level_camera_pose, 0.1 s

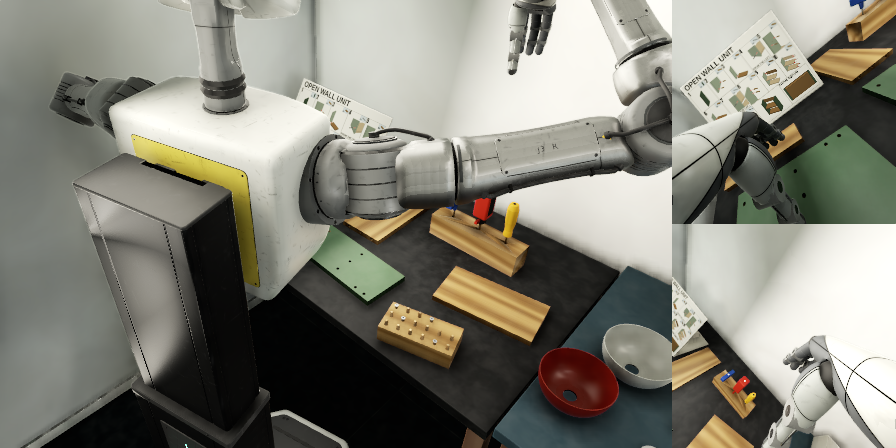R 349 360 991, 0 100 0, 50 0 87, 104, tips 9 -10 133, 25 112 135, 7 113 135, -11 113 131. L -244 896 1347, 2 100 1, -75 2 -66, 104, tips 9 10 133, 25 -112 135, 6 -113 135, -11 -113 131. Base. Camera 1736, 0 61 79, 100 0 0
R587590498500600500550500587104t500500500i500500500m500500500r500500500 L439724587502600501425502434104t500500500i500500500m500500500r500500500 B500500500

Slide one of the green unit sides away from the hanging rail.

L435729587502600501425502434104
